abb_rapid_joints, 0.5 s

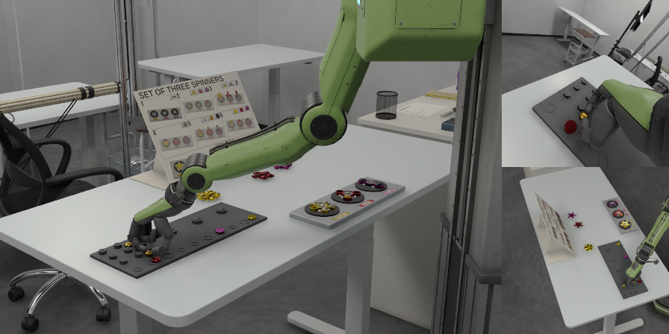R joints 11 9 58 -33 27, 531 -256 10, 5 12 -99, 92 -39 0, 4, tips 18 33 106, 18 59 108, 7 44 71, -10 40 63. Torso joints 907. Camera 283 1114 668, 2 -95 -32, -100 -2 0
MoveAbsJ [11.4,9.1,57.8,-32.6,26.8], vmax, fine, tool0;
g_MoveTo 3.8;
Set_thumb [17.7,32.9,106.3];
Set_index [18.5,59.5,107.7];
Set_middle [6.5,43.8,70.8];
Set_ring [-9.8,40.1,62.6];
Set_torso [907.0];

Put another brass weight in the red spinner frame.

MoveAbsJ [6.0,10.9,70.4,-39.6,29.5], vmax, fine, tool0;
g_MoveTo 0.0;
Set_thumb [18.5,42.9,101.9];
Set_index [19.9,51.0,103.7];
Set_middle [6.6,43.8,65.7];
Set_ring [-9.8,41.3,57.6];
